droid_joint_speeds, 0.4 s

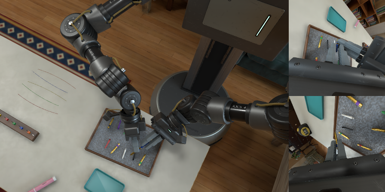R joints 64 39 -72 107 -57 -31 22, 586 -150 88, 48 39 -79, -73 -32 -60, 6. L joints 94 -5 -126 99 -24 -51 7, 563 -122 101, 68 -47 -57, -9 -82 57, 11. Torso joints 713. Camera 826 -57 1033, -42 -14 -90, -41 91 5

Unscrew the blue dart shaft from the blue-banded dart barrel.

[0.00, 0.00, 0.00, 0.00, 0.00, 0.00, 0.00, 1.00, -0.04, 0.04, 0.05, -0.01, -0.01, 0.00, -1.44, 1.00, -0.002]
